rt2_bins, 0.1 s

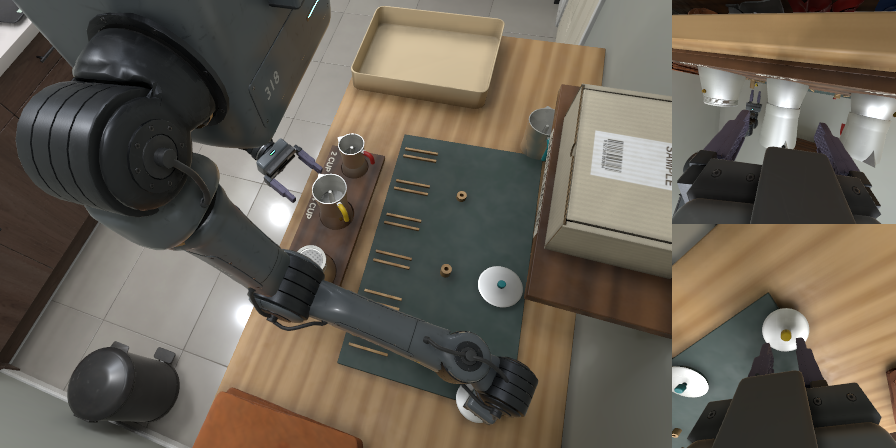R 464 -262 75, 0 0 -100, -32 -95 0, 34. L -48 92 87, 90 -33 -28, 34 94 0, 94. Base. Camera 325 -371 970, -26 38 -89, 93 33 -13

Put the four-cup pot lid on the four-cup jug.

0 129 128 126 128 128 128 162 128 128 128 128 128 128 0 128 128 128
